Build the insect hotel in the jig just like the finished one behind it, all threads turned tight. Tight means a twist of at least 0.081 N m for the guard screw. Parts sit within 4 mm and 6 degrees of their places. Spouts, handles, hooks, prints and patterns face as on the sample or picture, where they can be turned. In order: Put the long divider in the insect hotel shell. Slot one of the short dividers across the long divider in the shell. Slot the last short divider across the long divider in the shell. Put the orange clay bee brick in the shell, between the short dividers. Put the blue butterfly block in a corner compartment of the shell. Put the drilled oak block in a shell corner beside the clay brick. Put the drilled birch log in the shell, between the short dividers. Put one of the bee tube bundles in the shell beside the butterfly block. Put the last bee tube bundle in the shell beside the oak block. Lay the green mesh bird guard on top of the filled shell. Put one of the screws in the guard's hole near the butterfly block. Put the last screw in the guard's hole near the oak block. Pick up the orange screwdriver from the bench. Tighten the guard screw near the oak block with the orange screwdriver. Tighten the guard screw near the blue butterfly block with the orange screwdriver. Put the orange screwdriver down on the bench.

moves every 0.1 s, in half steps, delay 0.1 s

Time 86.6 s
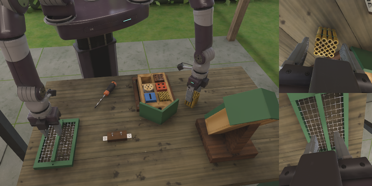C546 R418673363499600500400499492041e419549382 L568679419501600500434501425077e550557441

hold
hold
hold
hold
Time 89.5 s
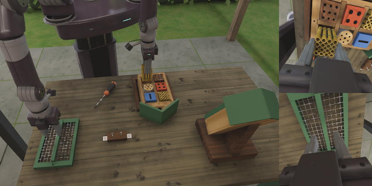C546 R418673363500600500400500492041e419549382 L512660445500600500511500401049e511532454

hold
hold
L502504504
L505510504
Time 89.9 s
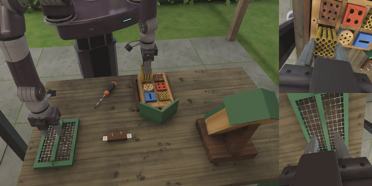C546 R418673363500600500400500492041e419549382 L512660445500600500511500401049e511533454

L505516504
L502522501
L500534503
L500544503
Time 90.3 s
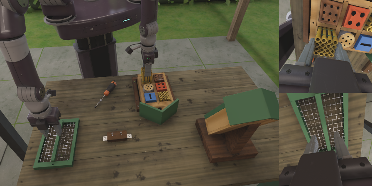C546 R418673363500600500400499492041e419549382 L513664445500600500511500401049e511536454

L500550503
L499548502
L500536500
L502522501
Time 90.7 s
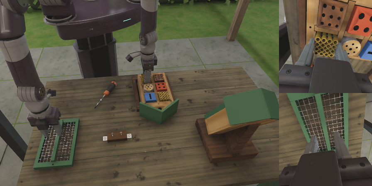C546 R418673363500600500400500492041e419549382 L513675445500600500511500401049e511548454

L500510503
hold
hold
L502502501500500500510
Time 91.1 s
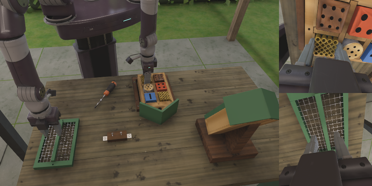C546 R418673363500600500400500492041e419549382 L513676445500600500511500401049e511549454

L500500503500500500505
hold
hold
R500498503 L500498503
R500506503 L500488503
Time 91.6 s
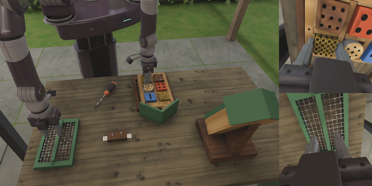C546 R418673363500600500400499492041e419549382 L513677445500600500511500401054e511549454

R501516506 L500476503
R501530506 L500456503
R502542507501498498500 L499444504
R502544504 L499450504
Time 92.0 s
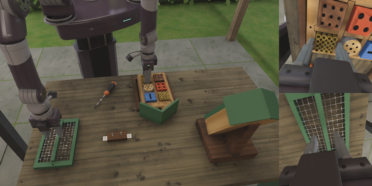C546 R418679363500600500400500492041e419555381 L513670445500600500511500401054e511541455

R500538503 L499466504
R500530503 L500482503
R500520503
R500508503
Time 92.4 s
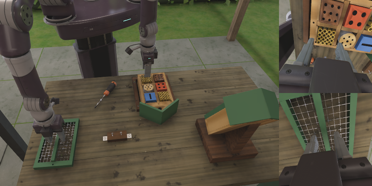C546 R418687364500600501400500491041e419562380 L513664445500600500511500401054e511537454

hold
R500498503
R500498503497500500466
hold
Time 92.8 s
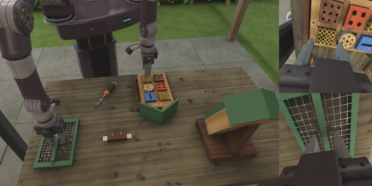C546 R418687364500600500400500491041e419562380 L513664446500600500511500401054e511537454

R502498501500500500500
hold
R500498503
hold
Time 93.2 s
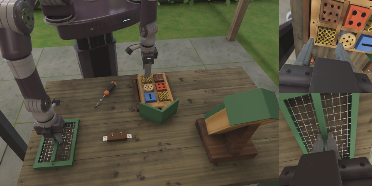C546 R418687364500600500400500491012e419562380 L513664446500600500511500401054e511537454

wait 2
R500484503 L511498498499502502497
R500468503 L525496493499506502492
R500442503 L547492483500510500500
R500422503 L565490473500514500492
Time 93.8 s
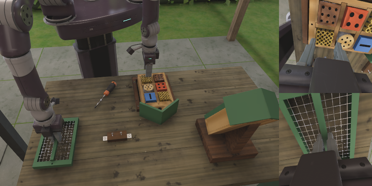C546 R418683364500600500400500491012e419556381 L516663444499600500508500400046e516536453

R502408501 L582488466500516500500
R506408505 L593486462500518497494
R523422517 L596488461500520497500
R543444529 L596490461500520497496
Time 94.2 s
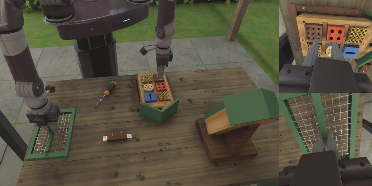C546 R418667364500600499400500491012e419543384 L531661437499600500498500400032e527534447

R568466546 L596492461500520500500
R589482558 L597492462500520500500
R598490565 L597494460498520499500
R600494566501498498500 L596496457500520497500
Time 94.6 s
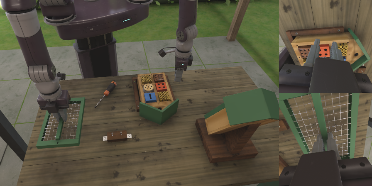C546 R434659374500600500400499491012e434533391 L553659427499600500481500402028e542536446

R600496566 L596498457500520497500
R598496565e581496545 L593500459498520499497e525520496
R598494565e580498554 L586500461498520499500e522520497
R600494566e580498557 L575500469500516500500e521520495
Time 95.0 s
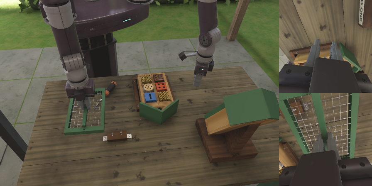C546 R454658387500600500400500491012e451532399 L573660418499600500467500405025e550543446

R600496566500498500500e578500555 L554500478500512500500
R600498564 L532502487
R600500564 L515500493498504499500
R598500565500498497500
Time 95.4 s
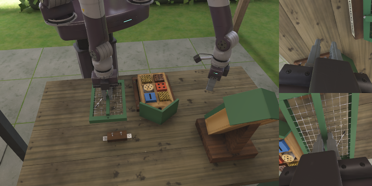C546 R475658400499600499401499490012e466532412 L583660413499600500460500408025e554547445

R599502568
R599502568
R597502567
R598502565
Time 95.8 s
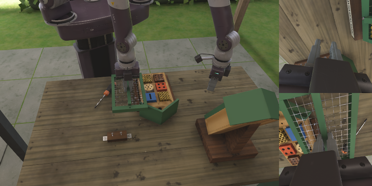C546 R495658413499600499401499489012e478535425 L583660413499600500460500409025e554547445

R598504565502498497500
R594506565
R580510554
R564512542
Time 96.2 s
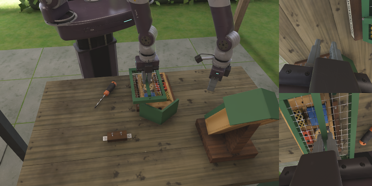C546 R516660426500600499401500488012e487540435 L583660413499600500460500409025e554547445

R537508525501500498500
hold
hold
hold
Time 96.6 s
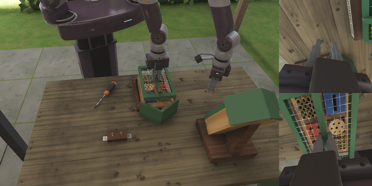C546 R522661430500600500401500488012e489542437 L583660413499600500460500408025e554547445

hold
hold
R494500501 L496496499
hold
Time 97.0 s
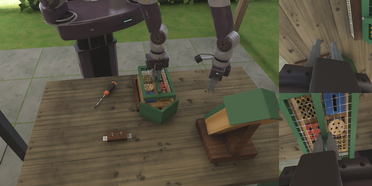C546 R522661430500600500401500488012e489543437 L583660413499600500460499408025e554547445

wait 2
L497498500
hold
R499504502
R499510502
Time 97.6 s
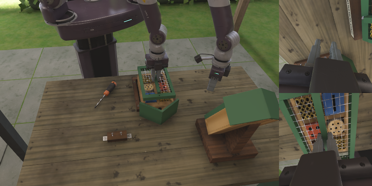C546 R522662430500600500401500488012e489543437 L583660413499600500460500408025e554547445

R499514502500498500500
R499516502
R497516500
R497518500
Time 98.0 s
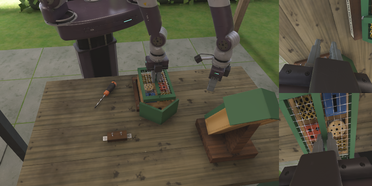C546 R522665430500600500401500487012e490546437 L583660413499600500460500408025e554547445

R497520500
R497520500
R497518500
R497514500
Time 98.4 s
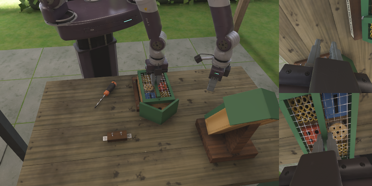C546 R522669430500600500401500487012e491549436 L583660413499600500460500408025e554547445

R497508500
hold
hold
R499502502500500500510
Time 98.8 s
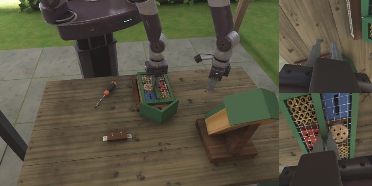C546 R522671430500600500401500487012e492551436 L583660413499600500460500408025e554547445

R499502502500500500509
hold
R497498500
R497490500 L491496498
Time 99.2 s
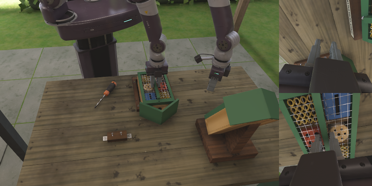C546 R522672430500600500401500487021e492551436 L583660413499600500460500408025e554547445

R497476500 L480496493
R491456498 L461496486
R484438495500504500500 L436494475
R461440486500512500500 L416492465
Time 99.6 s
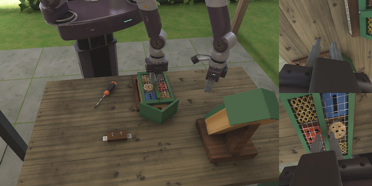C546 R521663429500600500401500488021e489544436 L576660410499600500460500409025e549545442

R432458474500522500500 L404490459
R407478464500528500503 L398494457501500498500
R396488458500532500500 L398496457
R390490456500534500500 L398498457
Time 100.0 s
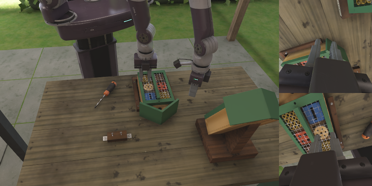C546 R504657422501600500400501507024e481534431 L556659401501600500460501408025e537543436

R389492458500536500500 L396498456
R389494458499536502500 L396500456
R389496458500536503500 L398502457
R389498458502536501503 L399504458
